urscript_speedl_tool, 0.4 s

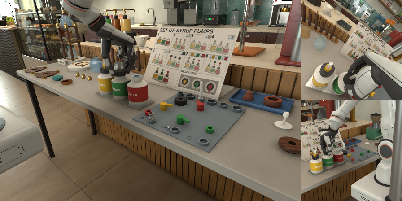R -137 215 792, 0 100 0, 78 0 63, 40, tips 22 36 176, 34 98 178, 9 97 178, -15 60 80, -31 60 72. Base. Camera 338, -2 41 91, 100 4 0

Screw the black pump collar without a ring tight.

speedl(in_tool([0.000, 0.000, 0.000, 0.01, -0.01, 0.38]), a=5)
rq_move(207)
set_thumb([0.000, 0.000, 0.000])
set_index([0.000, 0.000, 0.000])
set_middle([0.000, 0.000, 0.000])
set_ring([0.000, 0.000, 0.000])
set_little([0.000, 0.000, 0.000])
set_base([0.000, 0.000, 0.000])
